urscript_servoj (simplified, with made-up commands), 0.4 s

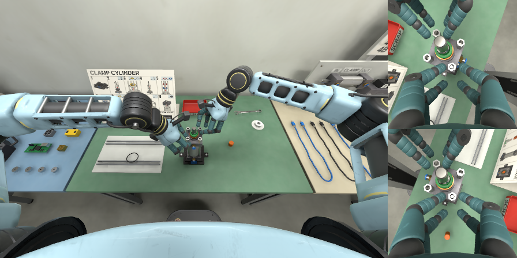R joints 85 40 -89 102 106 -71 39, 436 -42 190, -15 42 -90, 94 33 0, 22, tips 19 -19 131, 19 19 131, -19 17 131, -19 -17 131. L joints 95 50 -101 132 -98 57 -76, 375 42 188, 15 -41 -90, -94 -34 0, 22, tips 19 19 131, 19 -19 131, -19 -17 131, -19 17 130. Torso joints 776. Base. Head 0 54. Camera 126 0 616, 58 0 -81, 0 -100 0
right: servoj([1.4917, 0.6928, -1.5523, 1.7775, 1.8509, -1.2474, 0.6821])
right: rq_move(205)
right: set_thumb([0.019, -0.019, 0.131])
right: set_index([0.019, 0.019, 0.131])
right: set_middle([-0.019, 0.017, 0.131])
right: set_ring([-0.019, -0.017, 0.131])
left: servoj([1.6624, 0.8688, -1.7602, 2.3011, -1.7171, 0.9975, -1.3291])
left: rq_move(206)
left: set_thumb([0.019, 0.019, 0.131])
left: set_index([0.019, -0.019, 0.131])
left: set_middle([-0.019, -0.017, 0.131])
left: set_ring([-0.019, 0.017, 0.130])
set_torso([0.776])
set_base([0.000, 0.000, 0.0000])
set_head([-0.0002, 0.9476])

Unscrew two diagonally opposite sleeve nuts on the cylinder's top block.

right: servoj([1.4914, 0.7435, -1.5566, 1.8519, 1.8129, -1.1854, 0.8393])
right: rq_move(234)
right: set_thumb([0.019, -0.014, 0.130])
right: set_index([0.019, 0.012, 0.130])
right: set_middle([-0.019, 0.010, 0.130])
right: set_ring([-0.019, -0.010, 0.130])
left: servoj([1.6496, 0.8805, -1.7499, 2.2489, -1.6104, 0.9728, -1.5687])
left: rq_move(236)
left: set_thumb([0.019, 0.012, 0.131])
left: set_index([0.019, -0.012, 0.131])
left: set_middle([-0.019, -0.011, 0.131])
left: set_ring([-0.019, 0.011, 0.131])
set_base([0.000, 0.000, 0.0001])
